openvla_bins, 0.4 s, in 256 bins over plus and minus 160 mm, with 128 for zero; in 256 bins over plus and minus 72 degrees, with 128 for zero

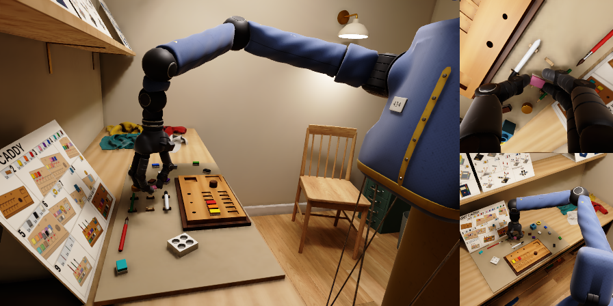R -238 98 825, -8 95 29, -63 18 -76, 22, tips 0 -23 176, 15 20 177, -15 24 178. Base. Camera 1237, 8 -95 -30

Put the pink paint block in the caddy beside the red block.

151 122 127 132 82 114 12 128 129 128 128 129 128 128 127 128 128 128 128
